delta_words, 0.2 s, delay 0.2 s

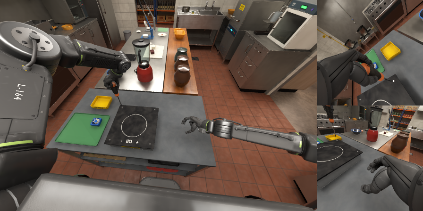R 152 548 274, -52 85 -8, -15 -1 99, 44, tips 12 11 104, 20 67 105, 5 68 105, -8 34 55, -18 33 50. L -271 438 484, 0 100 -1, 100 0 -2, 25, tips 12 -20 104, 19 -55 105, 5 -58 105, -9 -36 47, -18 -35 43. Base. Head 6 52. Camera 721, 0 78 62, 100 0 0

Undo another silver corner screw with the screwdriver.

R up 1 near 1 open 1t500500500i500500500m500500500r500500500l500500500 L up 1 near 1 close 15t502480494i499507498m499512496r500501500l500500500 B436502499
